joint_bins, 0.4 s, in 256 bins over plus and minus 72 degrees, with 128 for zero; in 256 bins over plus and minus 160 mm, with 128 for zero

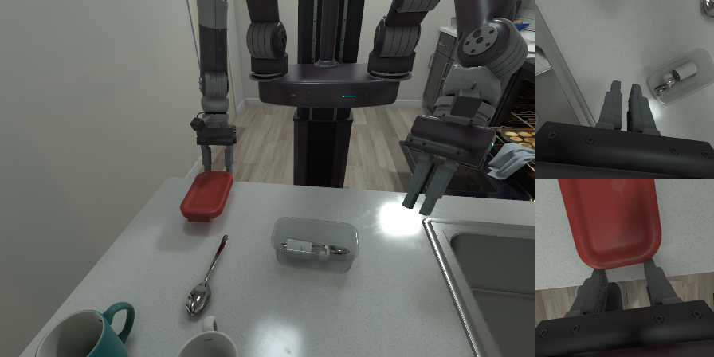R joints 19 10 54 104 -50 -9 -151, 399 -276 48, 33 1 -94, 5 -100 1, 49. L joints 2 44 3 84 42 28 107, 639 142 177, 45 -29 -84, -59 -81 -3, 13. Torso joints 806. Camera 978 -11 450, -80 -18 -58, -18 98 -5

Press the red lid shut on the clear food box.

118 172 44 157 29 120 193 121 128 123 140 121 127 129 129 36 129
